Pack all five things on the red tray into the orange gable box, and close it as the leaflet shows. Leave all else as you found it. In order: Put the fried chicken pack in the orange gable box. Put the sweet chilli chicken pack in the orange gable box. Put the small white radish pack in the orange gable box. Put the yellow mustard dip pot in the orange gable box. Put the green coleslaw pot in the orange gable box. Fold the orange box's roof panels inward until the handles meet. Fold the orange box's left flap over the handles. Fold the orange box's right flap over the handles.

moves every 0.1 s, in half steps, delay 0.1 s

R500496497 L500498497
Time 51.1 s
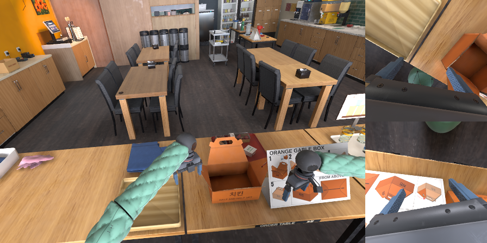C533 R615703385500600500409500458110e738667363 L493683398500600500591500542110e426645292

L500496497
R500490497e494494505 L500490497e506500509
R500482497e494486505 L500482497e506492509
R500474497e495480506 L500474497e504484511
R500468497e495474506 L500468497e504476511
R500462497e494466505 L500464497e506470509
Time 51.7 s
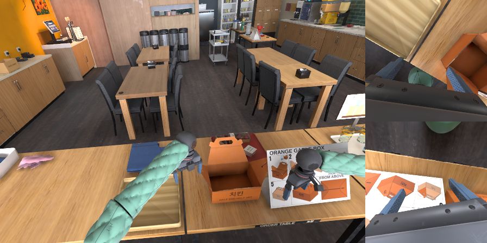C533 R616700385500600500409500458110e738664363 L493681398500600500591500542110e426642292

R500458497e492464507 L498458496e506470509
R498450499e492460507 L500450497e506464509
R497446498e492456507 L500446497e507460510
R498450496e492460507 L500450497e507464510
R500460497e494466508 L498460496e504472511
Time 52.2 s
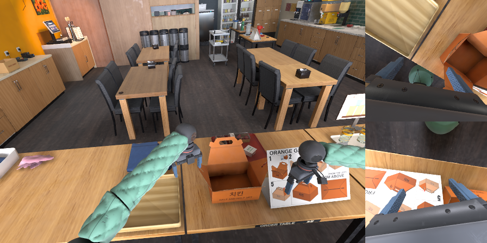C533 R615689385500600500409500458110e738654363 L493670398500600500591500542110e426632292

R500458497e495462506 L498458499e504466511
R500452497e495456506 L498452499e504460511
R500450497e494454505 L500450497e506458509
R500450497e492456507 L499452494e506462509
R498456496e492460507 L499458494e504466511
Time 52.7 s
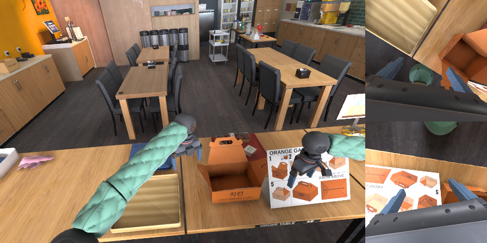C533 R616678385500600500409500458110e738643363 L493658399500600500591500542110e426621292

R498454496e492458507 L500454497e504464511
R500452497e494456505 L498452499e506462512
R500450497e494456505 L500452497e506460512
R500452497e492458507 L501454496e506462509
R500454497e492460507 L500454497e507464510
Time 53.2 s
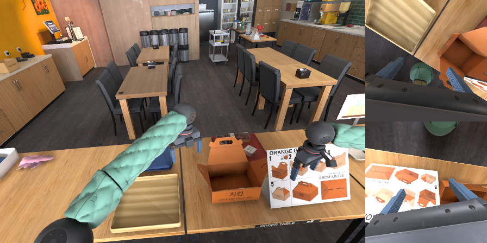C533 R616667385500600500409500458110e738632363 L493647399500600500591500542110e426610292

R500458497e492464507 L498458496e506468512
R498458496e492462507 L498458496e504466511
R498454496e492456507 L500454497e506462512
R498452496e492456507 L500452497e506462512
R500450497e492456507 L500452497e506462512
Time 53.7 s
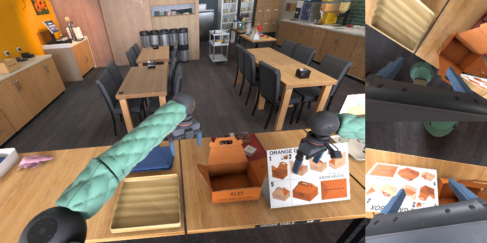C533 R616656385500600500409500458110e738621363 L493636399500600500591500542110e426599292

R500452497e492456507 L498454496e506462512
R500450497e492454507 L498450496e506460512
R498450496e492454507 L498450496e506458512
R500448497e492454507 L500448497e506458512
R500450497e492454507 L500450497e506458512
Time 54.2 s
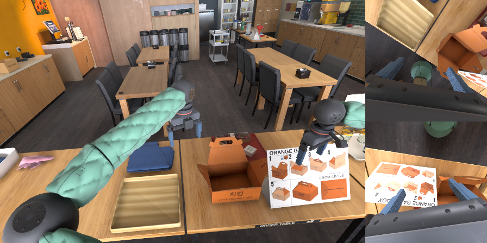C533 R616644385500600500409500458110e738609363 L493624398500600500591500542110e426587292

R500450497e492452507 L500450497e506458512
R498448496e491452508 L500448497e506458512
R498446496e491452508 L498448496e506458512
R498448496e492454507 L498450496e506458512
R500448497e492454507 L499450494e506458512
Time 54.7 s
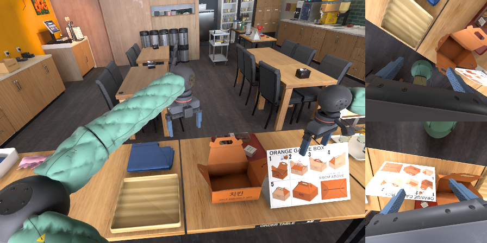C533 R616631385500600500409500458110e738597363 L493612399500600500591500542110e426575292

R500450497e492454507 L501450496e508458513
R500450497e492454507 L500448497e508458513
R498450496e491454508 L500450497e508460513
R498448496e491454508 L498450496e506460512
R498452496e491454508 L498452496e506460512
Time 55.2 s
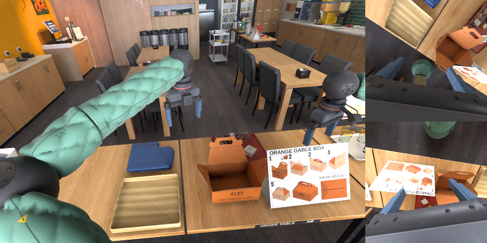C533 R616619385500600500409500458110e738585362 L493600399500600500591500542110e426562292

R498458496e492456507 L498458496e506462512
R500462497e492458507 L500462497e506464512
R500468497e492468507 L501470496e506474512
R500474497e492478507 L501476496e508484513
R498484496e491488508 L498484496e508494513
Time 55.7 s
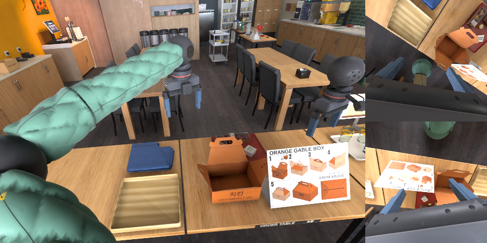C533 R616610385500600500409500458110e738573362 L493590399500600500591500542110e426552292

hold
hold
hold
hold
B500500501
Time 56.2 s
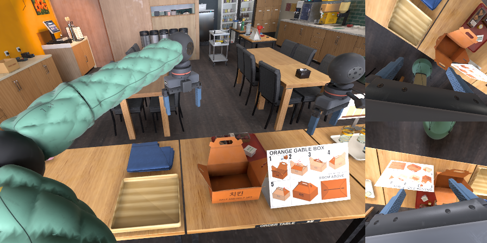C533 R615608385500600500409500458110e738572362 L493589399500600500591500542110e426550292

B501499508
B504498521
B506496536
B509494549
B511493561
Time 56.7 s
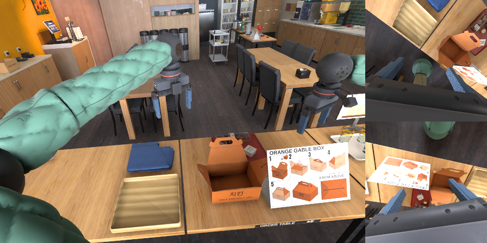C533 R605608388500600500413500452110e730572372 L481588393500600500587500549110e423550284

B513492571
L501496496 B513492577
R502494494 B513492576
B513492576
B512492571
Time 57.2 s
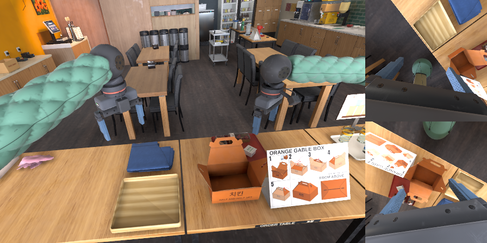C533 R563608393500600500428500431110e691572408 L443589366500600500572500569110e414550247

B511493561
B509495551
B507496538
B504498522
hold
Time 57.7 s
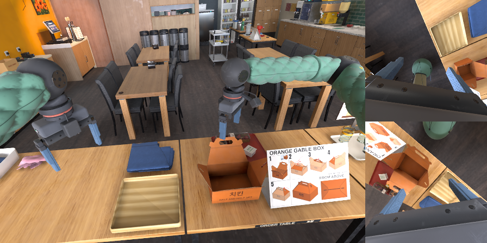C533 R534608389500600500442500419110e654572429 L420589341500600500558500581110e414550217

hold
hold
hold
hold
hold
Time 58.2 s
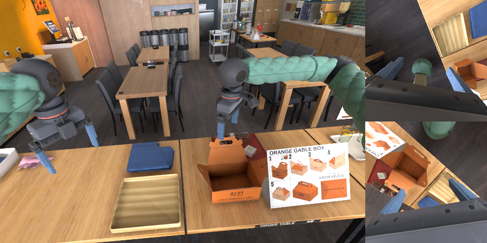C533 R533608389500600500442500418110e650572430 L420588340500600500558500582110e414550214

R503500512500504500480
R509502532500508500500
R516512562500514500500
R521524583500518500500
R523538594500520500500
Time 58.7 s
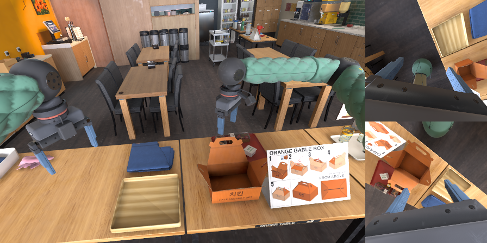C533 R534610399500600499436500423090e654574429 L419589340500600500558500582110e414550214

R520546594502520501500
R518552590503522500500
R516558589503524500500
R515560584500522500500
R520564584500522500500e511512496
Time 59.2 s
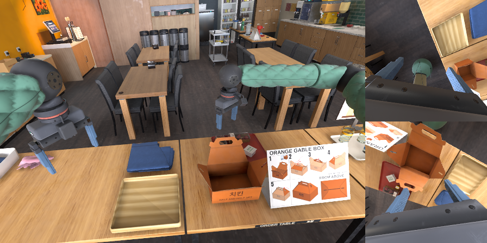C533 R539624423500600500423500436090e665580426 L419589340500600500558500582110e414550214

R519566586502522501500e504508498
R516566582503522500500
R518570583503522500500
R517570577502522501500
R516574579502522501500
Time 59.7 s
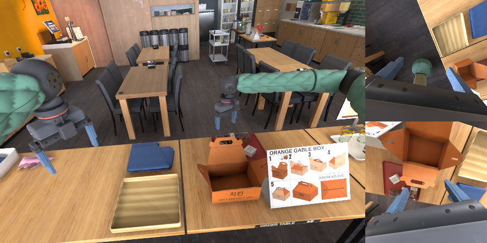C533 R544642445501600500412500453090e669583425 L420589340500600500558500582110e414550214

R517574577502522501500
R516572576502522501500
R517574575502522501500
R515574574501522498500e463510517
R515578574501522498500e458512516
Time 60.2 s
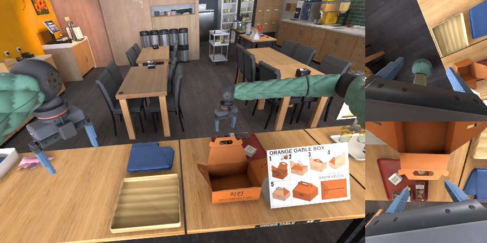C533 R548662466500600499404500471090e668586425 L420589340500600500558500582110e414550214

R514576572502522501500e454512518
R515580574502522501500
R515578571502522501500
R514580568503522500500
R514580568503516500500
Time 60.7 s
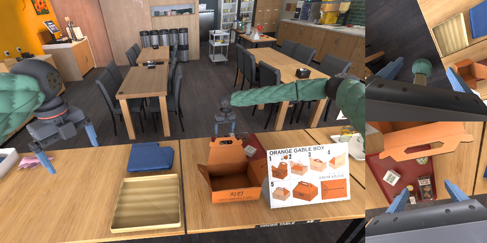C533 R551684486500600499400500491090e660589428 L419589340500600500558500582110e414550214

R513580567502508501500
R514582565502504501500e430532518
R511578556e424530518
R509562539e435528514
R503540522e447528511
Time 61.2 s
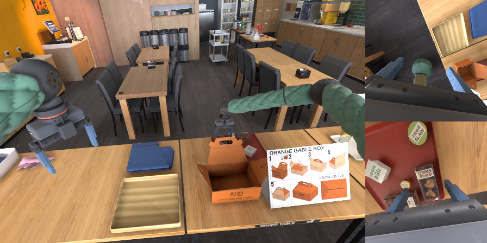C533 R555706502500600500400500497090e648595431 L419589340500600500558500582110e414550214

R502516507e465524507
Re474518505
R502494497
R500496497500500500500
hold
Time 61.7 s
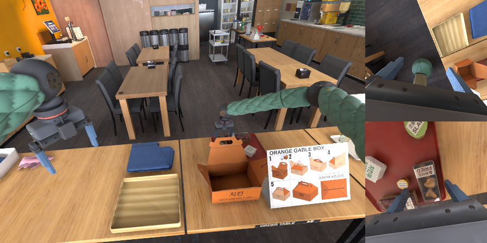C533 R555710505500600500400500497090e645598432 L420588340500600500558500582110e414550214

R500498497
R500506503
R500518510500498500500
R497538518500496500500
R495552524
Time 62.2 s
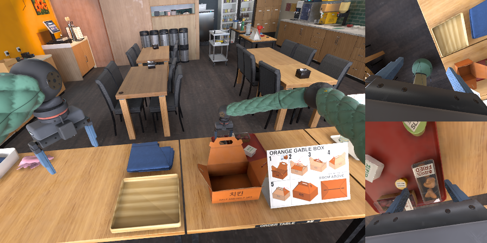C533 R555713506500600500400500496090e643599432 L419589340500600500558500582110e414550214

R496558519e432540504
R497550510e440536503
R500538503e452532501
R502528497e459530502
R502512497
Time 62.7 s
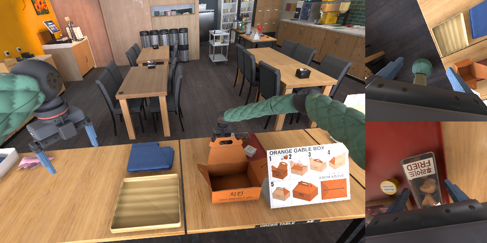C533 R554727510500600500400500495090e634606433 L419589340500600500558500582110e414550214

hold
hold
hold
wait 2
R501494496
R499490494
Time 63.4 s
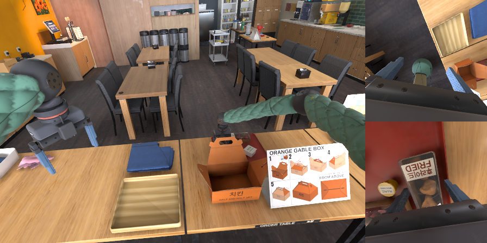C533 R554728510500600500400500495090e633607433 L419589340500600500558500582110e414550214

R499490494
hold
hold
hold
R500496497500498500473
hold
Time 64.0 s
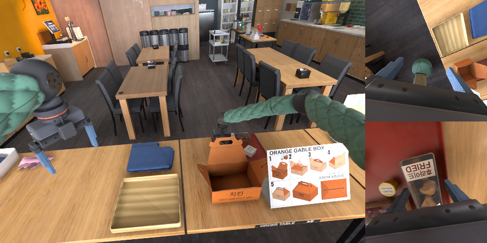C533 R554728510500600500400500495090e633607433 L419589340500600500558500582110e414550214

hold
R502494497
R502488497
R502474497
R501448496
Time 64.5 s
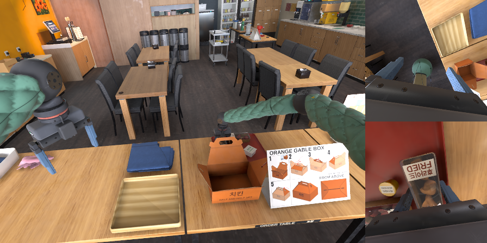C533 R554727510500600500400500494065e633607433 L419589340500600500558500582110e414550214

R499418494
R499394492 L502496494
R500386487e517464500
R499384484e514460501
R497386478
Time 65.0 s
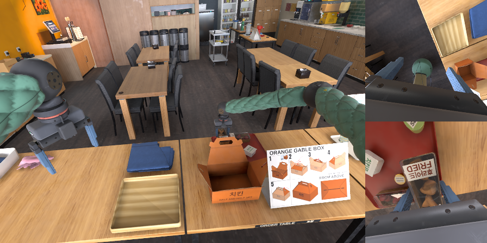C533 R554705508500600500400500494065e642598432 L420588340500600500558500582110e414550213

R494390471
R495390464
R495394454
R492402444
R492410434
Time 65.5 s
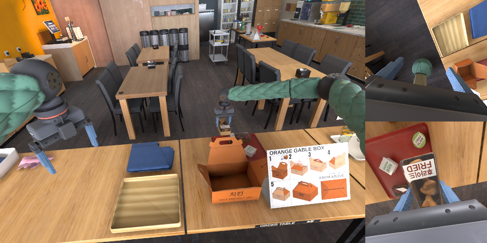C533 R552678500500600500400500494065e654590430 L420589340500600500558500582110e414550214

R488418422
R488428412e515484496
R486444405
R483460398
R484476391
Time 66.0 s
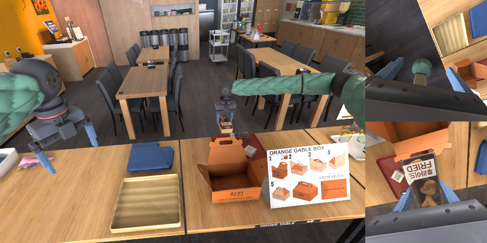C533 R549661479500600500400500494065e664585427 L420588340500600500558500582110e414550214

R485490389
R485504386
R485516389
R485526392
R486538395e480504510
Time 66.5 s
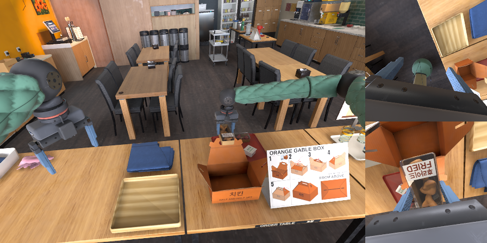C533 R546662452500600500400500494065e668586425 L420588340500600500558500582110e414550214

R487548400
R487554406
R487564413
R489574424
R492580437
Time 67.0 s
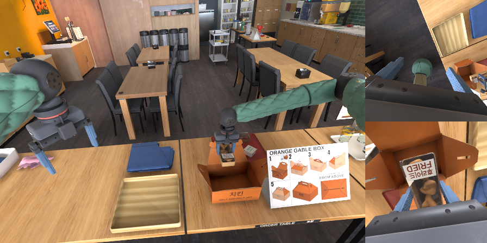C533 R542677428500600500400500494065e666588426 L420588340500600500558500582110e414550214

R496574455e456516515
R497554473
R498532489
R501512496
R502498497
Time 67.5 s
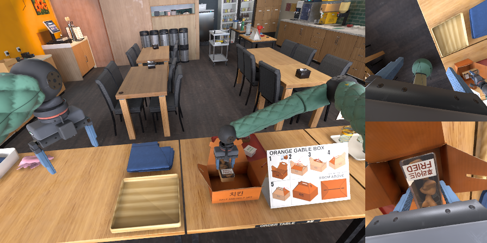C533 R541692421500600500400500494065e660591428 L420589340500600500558500582110e414550214

R502494497
hold
R500500497
R500512497
R500534497
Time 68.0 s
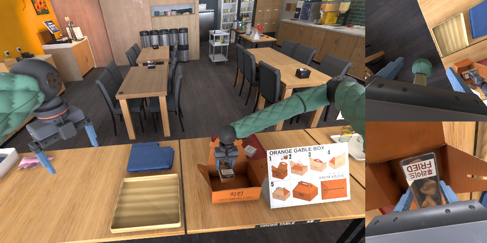C533 R541693421500600500400500494065e659592428 L420588340500600500558500582110e414550214

R501560496
R501578496
R502588497
R501590496e449530512
R501580496e449524512
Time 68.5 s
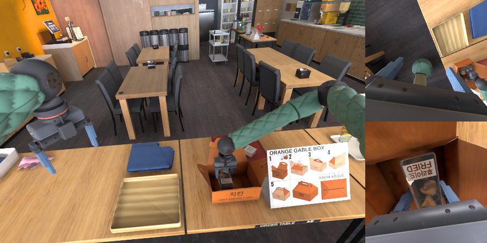C533 R541712421500600500400500494065e654597429 L420589340500600500558500582110e414550214

R500562497502498501500e456522509
R502544497e466524505
R502528497
R502520497
R500514497
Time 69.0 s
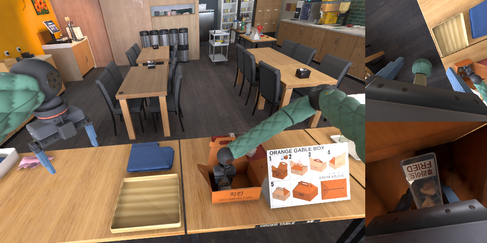C533 R541727420500600500400500493065e647601431 L420588340500600500558500582110e414550214

hold
hold
R501496498
hold
hold
R501496498500500500519
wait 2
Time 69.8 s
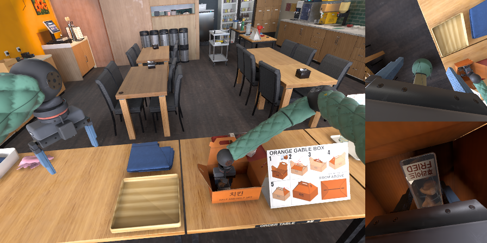C533 R541728420500600500400500493065e646603431 L420588340500600500558500582110e414550214

hold
hold
R501482496
R501462496
R501432498500494500500
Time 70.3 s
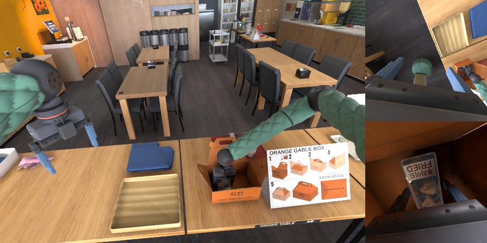C533 R541727420500600500400500493084e647602431 L420589340500600500558500582110e414550214

R505406504500484500500
R510392510500476500500e531462495
R517388517500472500500
R524392528501470498500
R531394538501470498500
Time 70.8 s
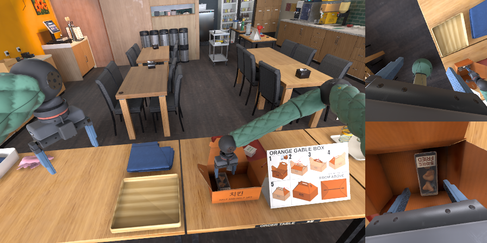C533 R543705423500600500402500479084e657594429 L420588340500600500558500582110e414550214

R539404549500470500500
R544416558498470499500
R550422567498470499500
R554432572500470500500
R556442579500470500500
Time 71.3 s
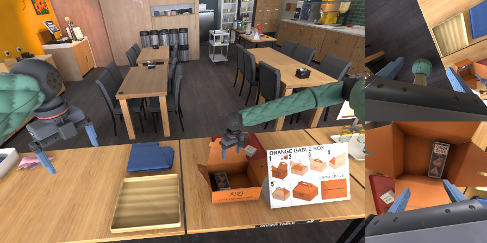C533 R553682436500600500412500453084e673589422 L420588340500600500558500582110e414550214

R556452582501470498500
R560462587501470498500
R561472590501468498500
R559484591500468500500
R559490596502470501500
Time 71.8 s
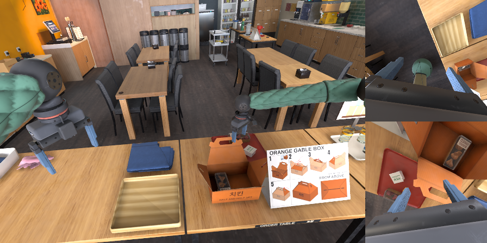C533 R568671459500600500427500431084e684587417 L420588340500600500558500582110e414550214

R556500596502470501500
R556508596501470498500
R551520592501470498500
R548530593501470498500
R542540591503470500500
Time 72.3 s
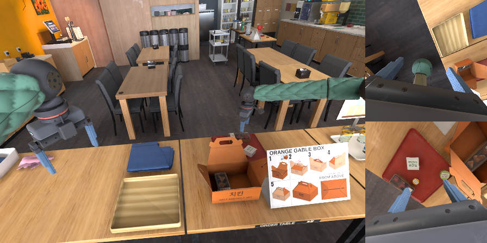C533 R582673484500600499449499414084e685587416 L420588340500600500558500582110e414550214

R537546587503470500500e447506531
R536556586502468501500e438506534 Le501500518
R529560586502468501500
R526568582503470500500
R521572575501470498500
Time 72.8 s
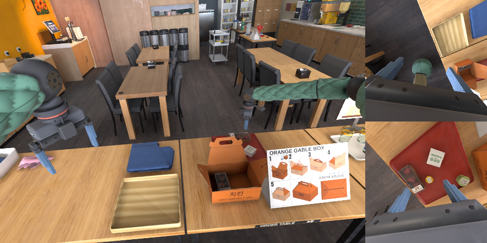C533 R591687508500600499474499403084e676588421 L420589340500600500558500582110e414550214

R514578568503470500500
R508578563503472500500
R505564546503478500500
R501540528502484501500e425528524
R502518511e448520516
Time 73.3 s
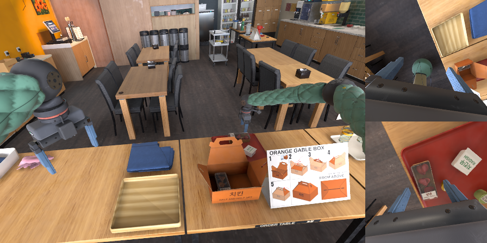C533 R595706525500600500498500400084e658595428 L419589340500600500558500582110e414550213

R499502502
R499496494501500498500
hold
R500496497
hold
